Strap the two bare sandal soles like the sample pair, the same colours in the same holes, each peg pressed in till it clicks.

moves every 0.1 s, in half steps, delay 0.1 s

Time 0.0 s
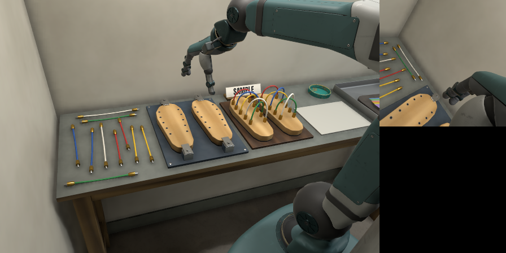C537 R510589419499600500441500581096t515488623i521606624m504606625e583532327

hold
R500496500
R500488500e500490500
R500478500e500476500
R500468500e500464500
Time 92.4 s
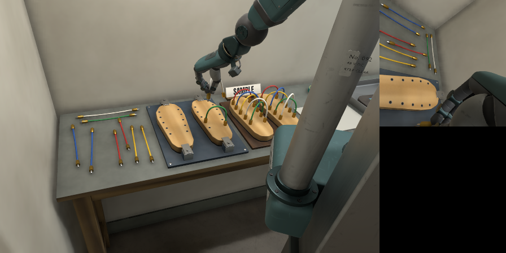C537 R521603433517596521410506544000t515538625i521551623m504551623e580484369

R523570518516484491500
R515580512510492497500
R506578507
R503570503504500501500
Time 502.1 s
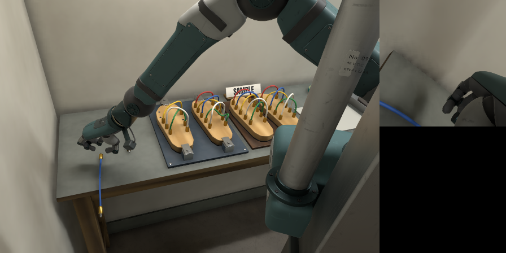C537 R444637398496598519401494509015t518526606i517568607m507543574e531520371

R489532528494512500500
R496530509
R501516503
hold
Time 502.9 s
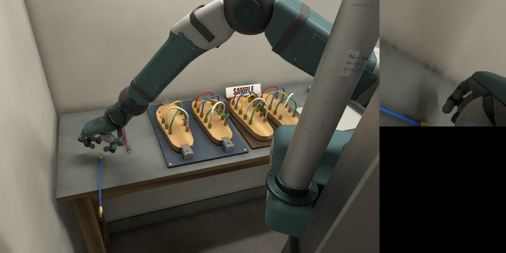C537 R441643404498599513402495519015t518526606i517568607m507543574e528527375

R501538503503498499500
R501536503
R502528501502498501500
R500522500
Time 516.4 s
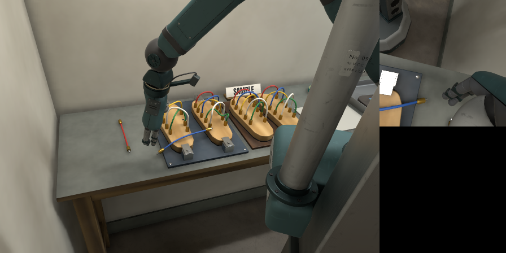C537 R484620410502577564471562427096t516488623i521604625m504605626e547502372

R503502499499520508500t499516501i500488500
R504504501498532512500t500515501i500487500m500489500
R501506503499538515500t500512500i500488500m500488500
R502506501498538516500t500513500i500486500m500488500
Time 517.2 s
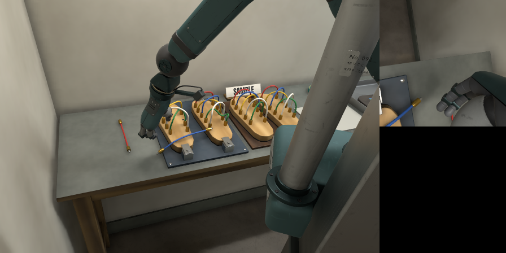C537 R486623410515580558433551446044t515518625i521575625m504578625e549500372

R504504501494534517500t500509500i500495500m500489500
R504504501494536517500t500503500i500496500m500495500
R506504502494536517500t500504500m500496500
R506504502493534519500m500499500
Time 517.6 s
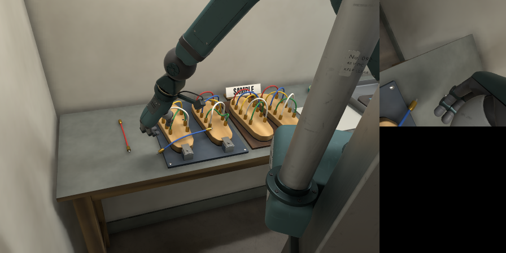C537 R487624410519585550416540463026t515526625i521566625m504567625e551500372

R506506500493534519500t500507498i500496499m500497499
R506506500491534518500t500501500i501500500m500499500
R506504502491534518500i500501500
R505504504491532518500
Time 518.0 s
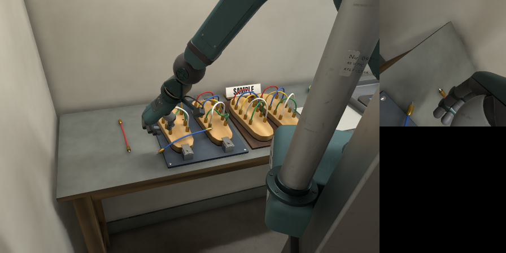C537 R488625410518590540405527483020t515530624i521564625m504565625e552499373

R505504504491532518500m500501500
R507506503488532519500
R507506503488532519500
R507506503488532521500
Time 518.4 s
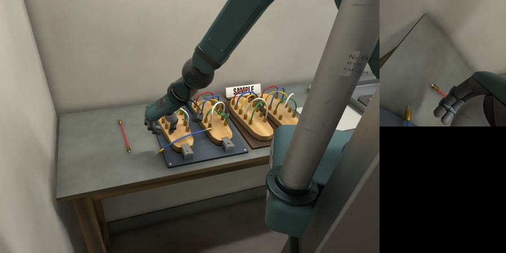C537 R489626410514595529401513505023t515528625i521566625m504566625e553498374

R507504503488532521500
R507506503488532521500
R507506503488530521500
R507506503488530521500
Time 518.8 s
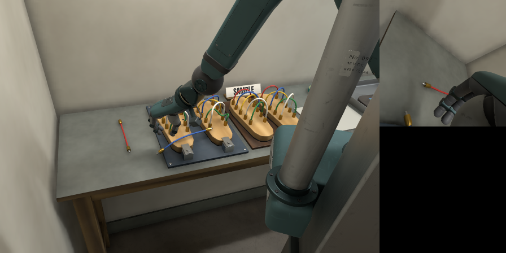C537 R490628410505598518404500527023t515528625i521566625m504566625e553498375

R510506502487530523500
R510506502487530523500
R510506502485528522500
R507506503485528522500
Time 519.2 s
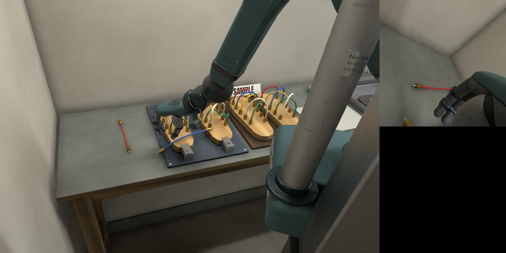C537 R491629410492599509413488547023t515528625i521566625m504566625e553499376

R507506503484528524500
R509508504486526525500
R510508502484526524500
R510508502484526526500
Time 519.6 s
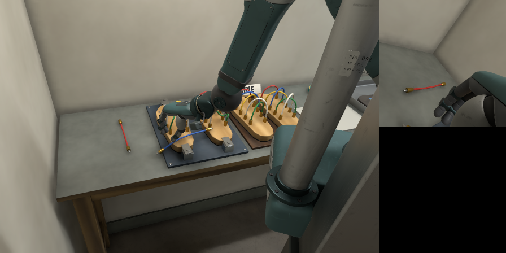C537 R492630411476597502426481565023t515528625i521566625m504566625e552501379

R510508502484526526500
R510508502484524526500
R510508502484524526500
R508506501485518522500
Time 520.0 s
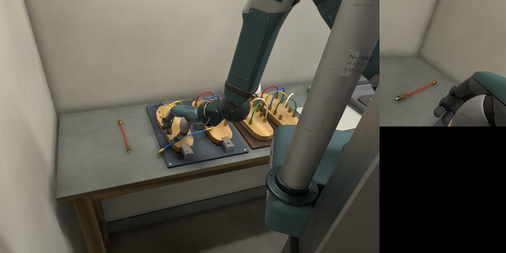C537 R493631411458591496444477579023t515528625i521566625m504566625e549505382

R504504501491510512500
hold
hold
hold
R491518496500498500500
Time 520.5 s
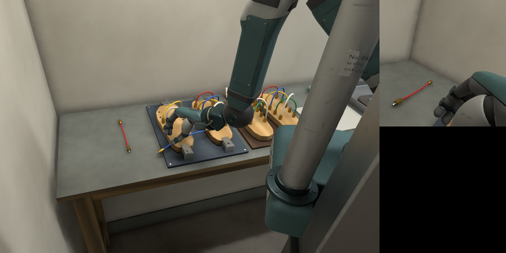C537 R493632411451587494451478584023t515528625i521566625m504566625e548507383

R483536494500496500500
R482542495
R489536500
R495530502
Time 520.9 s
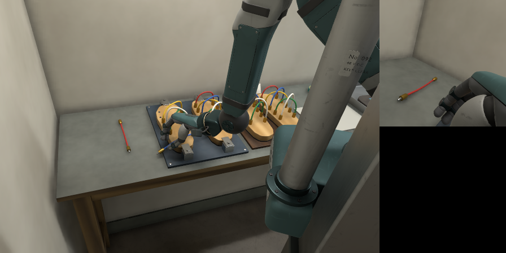C537 R491638410451587494449478583023t515528625i521566625m504566625e543512385

R499524504
hold
R502504501
hold
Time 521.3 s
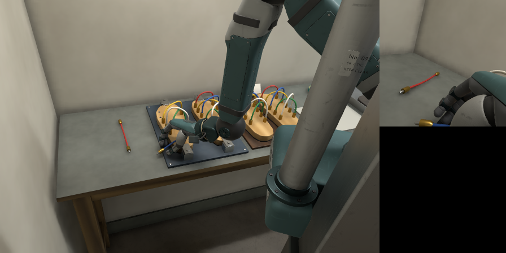C537 R490643410451587494449478583023t515528625i521566625m504566625e540517387

hold
Rt500504500i501497500m500497500
hold
Rt500504500m500497500
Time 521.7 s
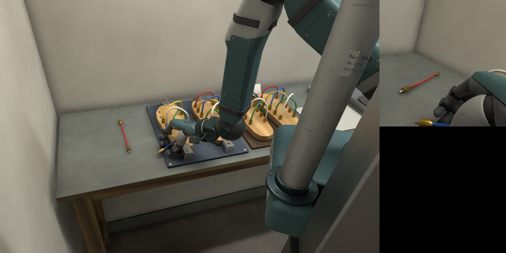C537 R490643410451587494450478583020t515529625i521564625m504564625e540517387

Rt500505500i500497500m500496499
Rt500505500m500496499
Rt501505500i500497500m500496499
Rt501506499i500497500m500496499
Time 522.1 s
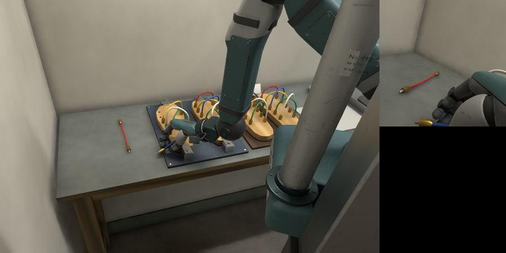C537 R490643410451587494450478583011t515535625i522561625m504560624e540517387

Rt501505499i500497500m500496499
Ri500497499m500496499
Ri500496499m500496499
Ri500496499m500496499
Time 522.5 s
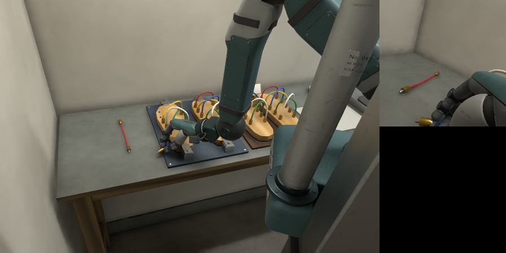C537 R490643410451587494450478583002t516540624i522558625m504555623e540517387

Rm500496499
Ri499497500m500498501
Rm500497499
Ri499496499
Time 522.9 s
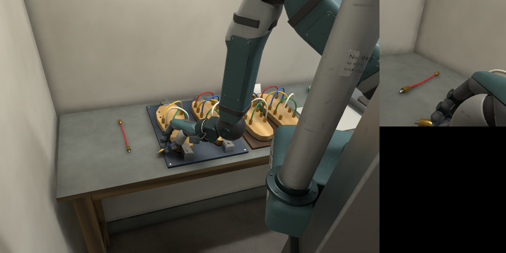C537 R490643410451587494450478583000t516539624i521555625m504553624e540517387

Ri499494498
hold
Ri500494498
Rt501505499i500494498
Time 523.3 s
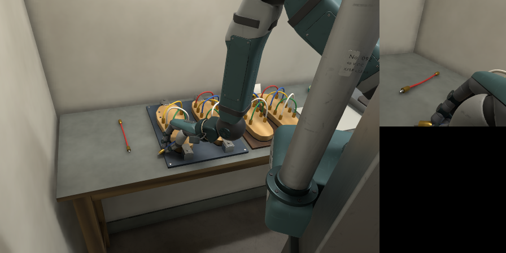C537 R490643410451587494450478583000t516538624i520553625m504552623e540517387

Rt501506499
Ri500494498
Rt501507498
Rt501504499i500495498
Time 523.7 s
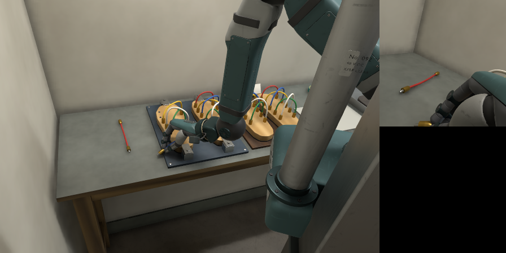C537 R490643410451587494450478583000t516538625i521552625m504552623e540517387

hold
Rt500503499
Ri499496498
R500494500
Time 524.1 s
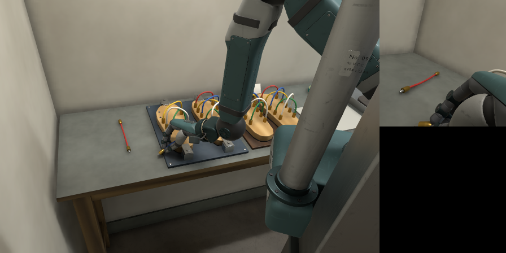C537 R490643410451587494450478583000t516538625i522552624m504552623e540517387

R502478501499500497500t501503499
R504458501496500494500i499496498
R507434505495500490500
R514418508496500488500i499495498
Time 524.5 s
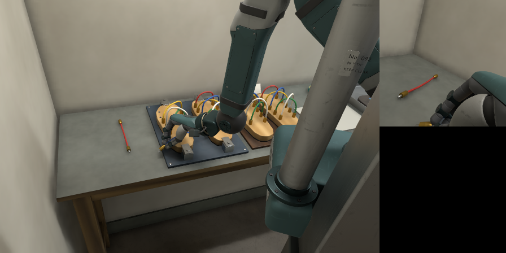C537 R491637411453588492449480584000t515538625i521552624m504551623e543513385

R522404509497500486500
R528396511497500486500
R532394512498500484500
R529402513501496481500i500495498
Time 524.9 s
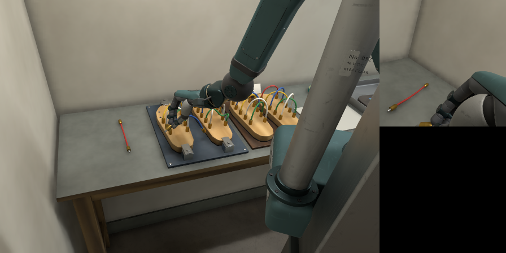C537 R496617412462592491448487584000t515538625i520552624m504551622e560495376

R518420515507486477500
R504444517512478475500
R495470518514474475500i500495498
R489486517515472478500
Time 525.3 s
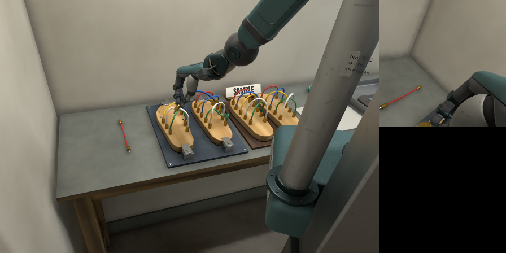C537 R499603415478597493438492578000t515538625i521551624m504551622e575485367

R487492518517470479500
R483496521517470479500i500495498
R478500528518470481500
R474506539520472482500
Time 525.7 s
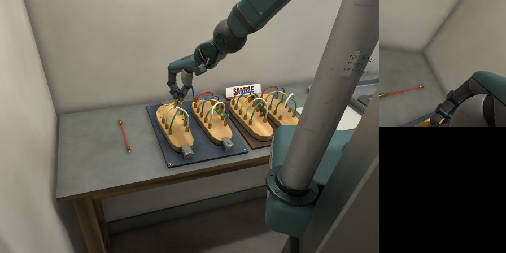C537 R497601420495600501422495562000t516538625i521551624m504551623e574486368

R470512551519472484500i499496498
R464516559521472484500
R461518562523470485500
R460520564523470485500
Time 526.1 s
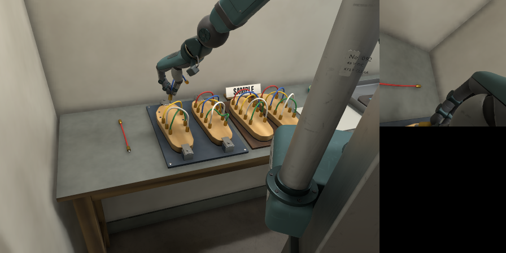C537 R491604431505599515410498544000t515538625i521551624m504551623e567490374

R462524565523472485500
R466534562522474487500i499495498
R473556548516482491500
R482574530510490497500
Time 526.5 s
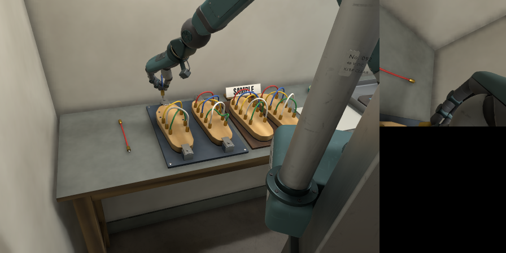C537 R483610445511594532403502525000t515538625i521551624m504551623e558498382

R492578514506496500500
R498568506i500495498
R499552502
R500538500501500503500
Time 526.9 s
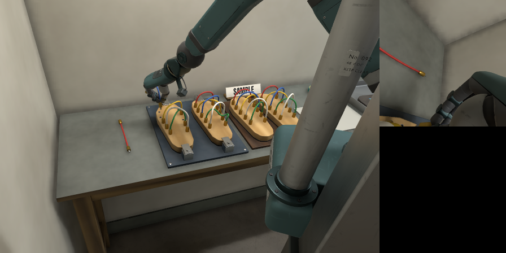C537 R482625448510593535403502523000t515538625i520551624m504551622e551508389

R501520498i500495498
hold
hold
Ri500496498
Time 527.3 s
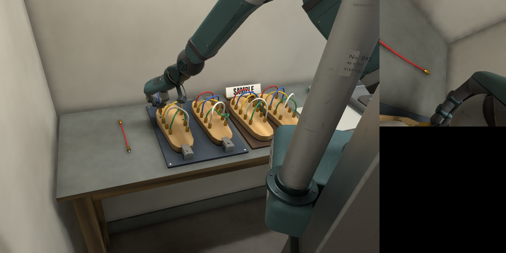C537 R482629448510593536403501523000t515537625i521551624m504551623e549511390

hold
hold
Ri499496498
Ri499495498
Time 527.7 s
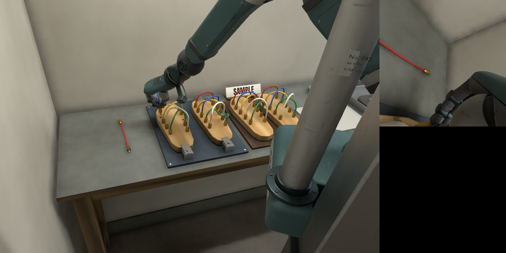C537 R481629448509593536403501523000t516537625i522551624m504551623e549510390

hold
hold
hold
R499510504i499495498
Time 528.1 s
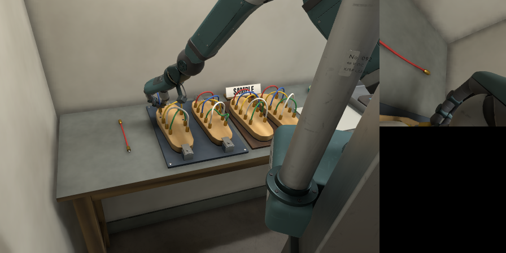C537 R481629448509593536403501523000t515537625i521551624m504551623e549510390

R498518506
R500518504
R501512503
R502510501i500496498
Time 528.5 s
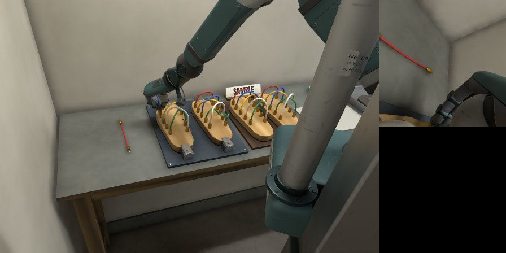C537 R481632449510593536403501523000t515537625i520551624m504551623e548512391

R500510500
R501508496495504502500
R505506493490510503500t502506498
R505506491485518505500t502508498i500495498
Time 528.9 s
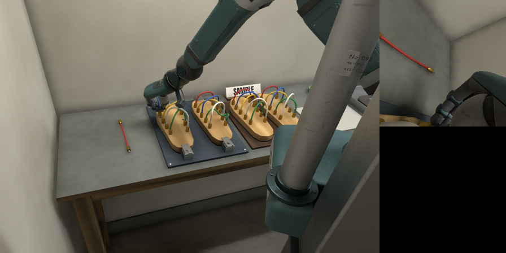C537 R481633448510594534403501525000t515538625i521551624m504551622e547513392

R505506493481524505500i500494497
R504506495480524507500
R505506498484522507500t503507498
R504504500484522507500t504508498i499495498
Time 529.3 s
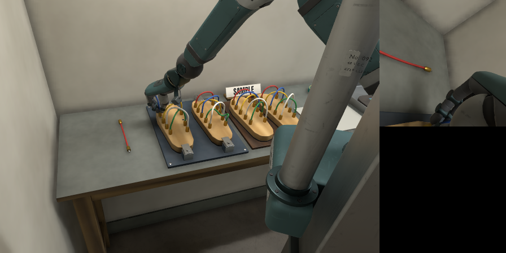C537 R482633447509597521408500539000t514540624i522551623m504551623e548513392

R504504501484522507500
R503504503486522508500
R503504503486522508500t503501500i499496499
R503504503486522508500i499495498
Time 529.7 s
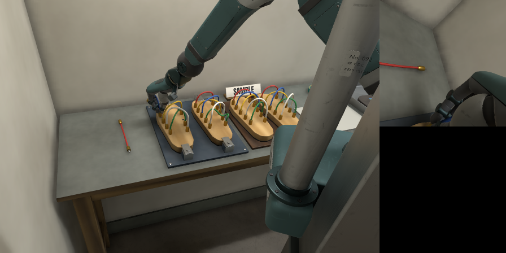C537 R482633447506599510415500553000t514541624i522552624m504551622e548513392

R503504503486522508500t504501499
R502504501492514505500t504502499i499495498
R503502499497506503500t503503498i499495497
Rt501503499
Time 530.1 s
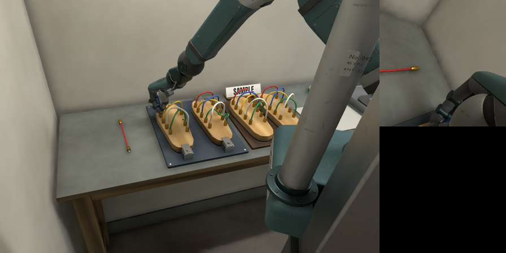C537 R482633447502600503422500562000t517540624i521550623m504549622e549513393

Rt499501500
hold
hold
R503506499i499496499
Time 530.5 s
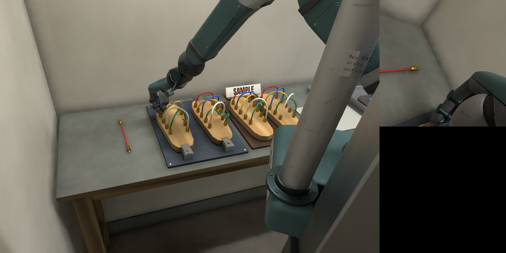C537 R482633447502600503422500563000t517539624i521550623m504549621e549513393

R505508498
R505512498
R504514500i500496498
hold
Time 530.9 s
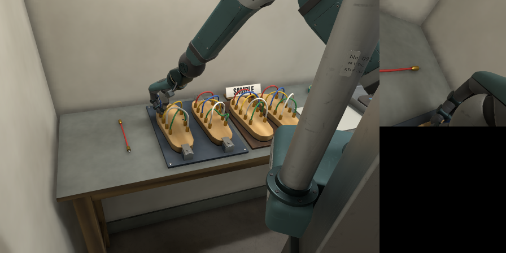C537 R482634446501600503422499563000t516540624i520550623m504549621e549513393

Ri500497499
hold
hold
R503508499
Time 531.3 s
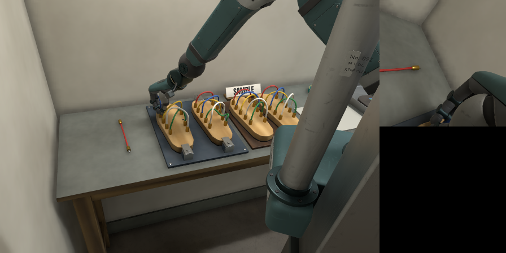C537 R482634446501600503422499563000t516539624i520550623m504549621e548514393

R501508498
R501514498i500498499
R503518499
R504522500m500503502
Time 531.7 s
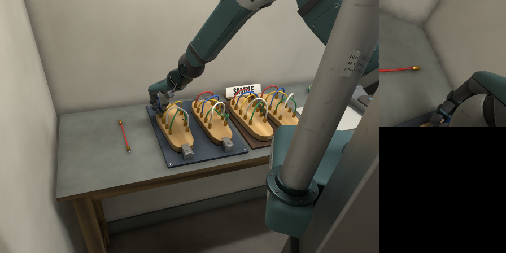C537 R482635446501600503422499563000t516539624i521551623m504549621e548514393

R504522500m500504503
Rt500503499m500505503
Rt500505499i500499500
Rt500507498
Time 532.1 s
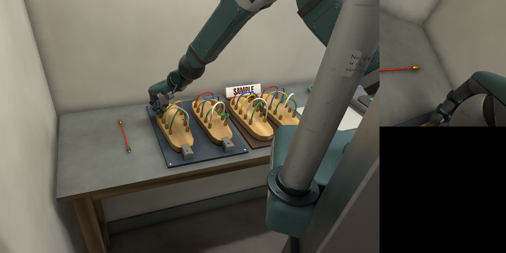C537 R482635446501600503422499563000t516539624i521551623m504548621e548514394

hold
Rt499501500m500502502
Rt498500500m500501501
R501514498t498498500i500504501m500503504
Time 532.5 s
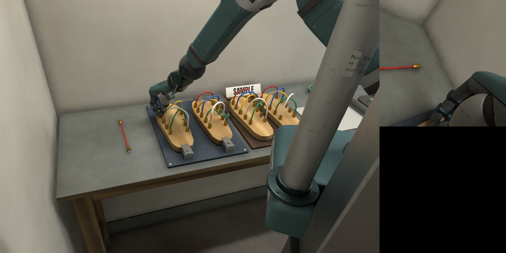C537 R483636446501600503422499563000t517541624i521553624m504549621e548515394

R500504500
R500498500t498499500m500503504
R500496500t498499501m500501504
R500494500m500500503
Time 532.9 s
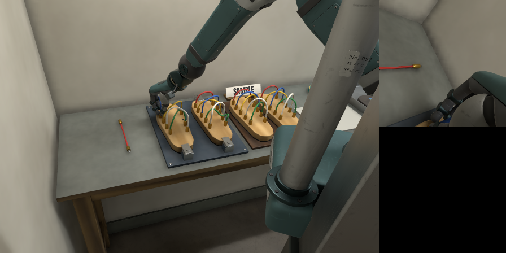C537 R483635446502600502422500563000t517540624i521556625m504549623e548514394

R498494499t498499500m500498501
R498494499t499503499i500499500m500501500
Rt499505498i500497499m500500499
hold
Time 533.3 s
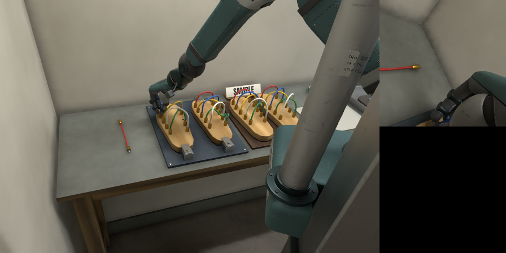C537 R483634447502600502422500563000t516540624i521556625m504549625e549514393

hold
hold
R497498501
R495496502t500499500i500502501m500503501
